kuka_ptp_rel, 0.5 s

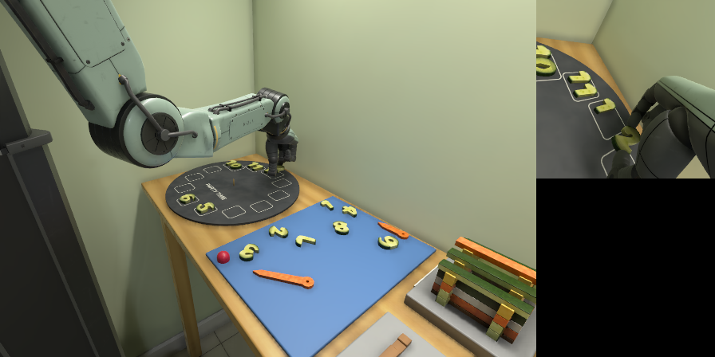R joints -74 14 78 11 -56 -18, 191 583 902, 0 1 -100, 2 100 1, 23, tips 22 27 129, 22 85 130, 8 53 80, -14 50 72. Torso joints 827. Base. Camera 415 -185 1270, -28 85 -44, 95 32 0

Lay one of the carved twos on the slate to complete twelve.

PTP_REL {A1 -5.00, A2 4.01, A3 -10.63, A4 -10.95, A5 7.70, A6 17.72}
GRIP(19.6)
